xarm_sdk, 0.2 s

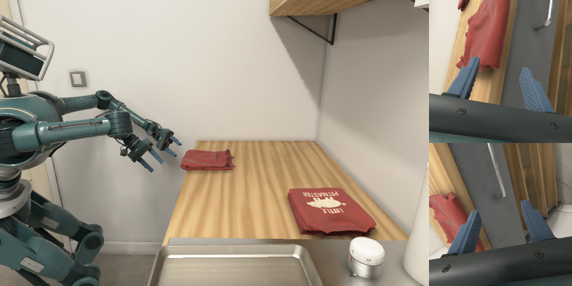R 499 -12 844, 59 -35 -73, -65 34 -68, 55. L 627 119 860, 43 -84 -34, -38 17 -91, 56. Base. Camera 342 -1176 1329, 34 89 -32, 93 -36 -1
right.set_servo_cartesian([498.8, -11.9, 844.3, -137.0, -1.5, -119.4])
right.set_gripper_position(427)
left.set_servo_cartesian([627.5, 119.2, 859.8, -110.4, -13.9, -147.8])
left.set_gripper_position(431)
base.move(0.0, 0.0, 0.0)

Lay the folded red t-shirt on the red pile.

right.set_servo_cartesian([521.5, -12.4, 848.9, -129.5, -2.4, -120.9])
right.set_gripper_position(446)
left.set_servo_cartesian([629.5, 118.3, 859.0, -110.4, -13.9, -147.7])
left.set_gripper_position(451)
base.move(0.1, 0.0, 0.0)
